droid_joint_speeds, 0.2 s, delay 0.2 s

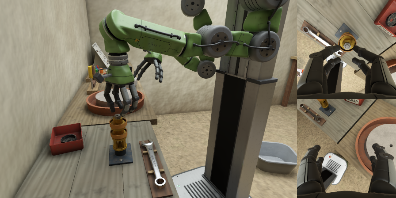R joints 32 -30 15 148 154 149 169, 328 -192 185, 46 35 -82, 50 -86 -9, 126, tips 18 -74 147, 18 74 147, -18 74 147, -18 -74 147. L joints -10 -2 87 20 131 133 -101, 542 117 174, 0 0 -100, 46 -89 0, 31, tips 18 24 146, 18 -23 147, -18 -23 147, -18 24 146. Torso joints 744. Base. Camera 670 680 425, -35 -87 -36, -93 37 -1

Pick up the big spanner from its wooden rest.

[0.00, -0.03, 0.15, -0.03, -0.12, 0.18, -0.09, 0.00, 0.000, 0.000, 0.000, 0.000, 0.000, 0.000, 0.000, 0.000, 0.000, 0.000, 0.000, 0.000, 0.31, -0.61, 0.09, 0.58, -0.06, 0.05, 0.58, 0.70, 0.000, 0.000, 0.000, 0.000, 0.000, 0.000, 0.000, 0.000, 0.000, 0.000, 0.000, 0.000, -0.025, 0.000, 0.000, 0.00]
